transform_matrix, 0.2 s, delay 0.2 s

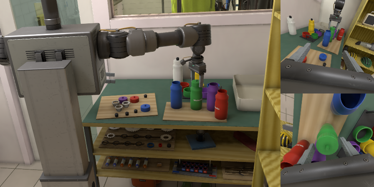R 429 -634 172, 0 0 -100, 90 43 0, 75. L 399 -157 233, 18 -97 -18, -98 -18 0, 96. Base. Camera -1134 -446 830, 91 8 -41, 6 -100 -7
right matrix: -0.433 0.901 -0.002 0.429 0.901 0.433 0.004 -0.634 0.005 0.000 -1.000 0.172; gripper: 0.075
left matrix: 0.032 -0.983 0.179 0.399 -0.172 -0.181 -0.968 -0.157 0.985 0.000 -0.175 0.233; gripper: 0.096
base: 0.000 0.000 0.000

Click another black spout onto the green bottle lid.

right matrix: -0.497 0.868 0.001 0.435 0.868 0.497 0.003 -0.624 0.002 0.003 -1.000 0.213; gripper: 0.037
left matrix: 0.031 -0.983 0.179 0.399 -0.172 -0.181 -0.968 -0.157 0.985 0.000 -0.175 0.233
